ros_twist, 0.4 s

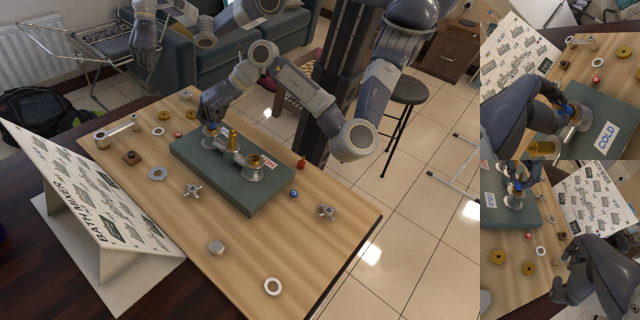R 467 -358 188, 0 1 -100, 70 71 1, 18, tips 16 24 106, 17 70 108, 6 44 74, -10 40 66, -21 39 60. L 466 -82 148, 2 -4 -100, -87 49 -4, 17, tips 15 -32 124, 24 -63 126, 6 -63 125, -10 -42 56, -22 -42 51. Base. Camera 938 414 713, -53 -43 -73, -68 72 7

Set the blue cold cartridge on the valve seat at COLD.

right_twist: {linear: {x: 0.000, y: 0.000, z: 0.000}, angular: {x: 0.00, y: 0.00, z: 0.00}}
right_gripper: {position: 0.019}
right_thumb: {thumb_x: 0.000, thumb_y: 0.000, thumb_z: 0.000}
right_index: {index_x: 0.000, index_y: 0.000, index_z: 0.000}
right_middle: {middle_x: 0.000, middle_y: 0.000, middle_z: 0.000}
right_ring: {ring_x: 0.000, ring_y: 0.000, ring_z: 0.000}
right_little: {little_x: 0.000, little_y: 0.000, little_z: 0.000}
left_twist: {linear: {x: 0.001, y: -0.002, z: -0.032}, angular: {x: 0.00, y: 0.00, z: 0.00}}
left_gripper: {position: 0.002}
left_thumb: {thumb_x: -0.003, thumb_y: 0.002, thumb_z: 0.000}
left_index: {index_x: -0.001, index_y: 0.002, index_z: -0.001}
left_middle: {middle_x: 0.000, middle_y: 0.000, middle_z: 0.000}
left_ring: {ring_x: 0.000, ring_y: 0.000, ring_z: 0.000}
left_little: {little_x: 0.000, little_y: 0.000, little_z: 0.000}
cmd_vel: {linear: {x: 0.000, y: 0.000}, angular: {z: 0.000}}
